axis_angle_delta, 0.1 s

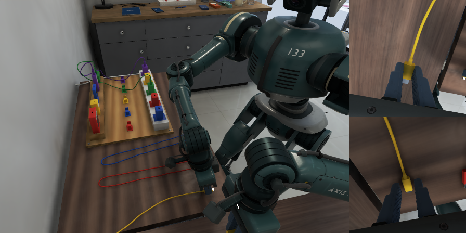R 447 95 13, -21 10 -97, -42 -91 0, 21. L 538 270 141, 9 -3 -100, -34 -94 0, 15. Base. Camera 763 382 614, -44 -65 -62, -83 56 0

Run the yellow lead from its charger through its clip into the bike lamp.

right position: -0.2 0.2 -0.9; rotation: 0.11 -0.95 0.31 0.1
left gripper: 0.0
base: 0.0 0.0 0.0
